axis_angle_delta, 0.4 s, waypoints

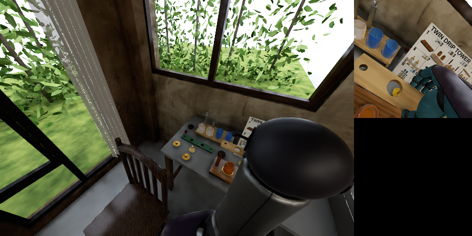R 370 -297 971, 0 0 -100, 73 -69 0, 46, tips 14 17 124, 21 77 125, 4 78 125, -13 78 121, -28 73 109. Base. Camera 26 141 1529, 78 -11 -62, -14 -99 0

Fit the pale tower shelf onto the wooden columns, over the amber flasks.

position: -2.9 2.6 -1.0; rotation: -0.50 0.82 -0.27 0.3; gripper: 3.1; thumb: 0.3 3.6 -1.1; index: 0.0 -2.1 -0.4; middle: 0.0 -1.2 -0.3; ring: 0.0 -0.5 -0.1; little: 0.0 0.0 0.0
base: 0.1 -0.1 0.0
